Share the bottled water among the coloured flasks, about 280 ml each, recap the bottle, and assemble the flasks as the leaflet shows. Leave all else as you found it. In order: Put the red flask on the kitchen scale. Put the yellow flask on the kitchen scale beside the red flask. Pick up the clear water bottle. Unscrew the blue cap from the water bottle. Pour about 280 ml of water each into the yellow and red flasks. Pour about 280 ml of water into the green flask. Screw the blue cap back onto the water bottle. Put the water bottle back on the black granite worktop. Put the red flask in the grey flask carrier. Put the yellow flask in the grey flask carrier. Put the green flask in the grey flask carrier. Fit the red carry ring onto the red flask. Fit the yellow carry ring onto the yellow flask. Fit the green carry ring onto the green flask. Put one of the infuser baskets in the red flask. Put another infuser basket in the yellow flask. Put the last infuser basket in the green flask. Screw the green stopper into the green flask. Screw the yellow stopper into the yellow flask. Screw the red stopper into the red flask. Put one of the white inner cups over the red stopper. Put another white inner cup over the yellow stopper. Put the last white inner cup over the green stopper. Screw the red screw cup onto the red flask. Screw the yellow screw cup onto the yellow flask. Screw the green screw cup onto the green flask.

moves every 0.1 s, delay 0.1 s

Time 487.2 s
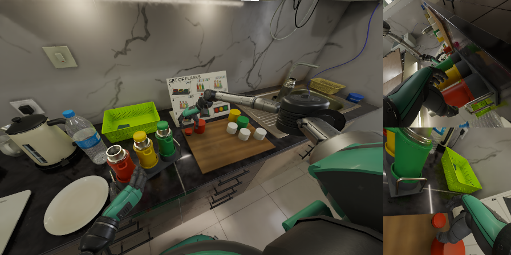C542 R498621386501600501402500521067t515506624i524587625m506588625r490540566l479539559e573552321 L444613305451518585414500450075t515498624i522408625m503408625r488408622l472407608e381564214 E477540

hold
hold
hold
R499507500t500505500i500496500m500495500
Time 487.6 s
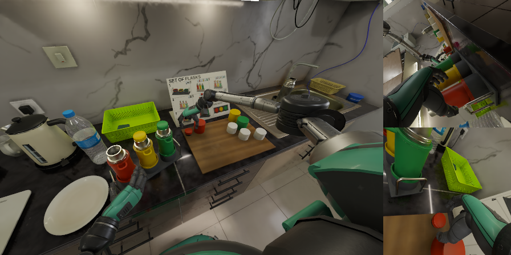C542 R498621386501600501402500521067t515506624i524587625m506588625r490540566l479539559e573552321 L444613305451518585414500450075t515498624i522408625m503408625r488408622l472407608e381564214 E477540

R498514500t500506500i500495500
R498518500m500495500
R499516500t500504500
R500510500t501516499i499493500m500492499r500501498l500500499
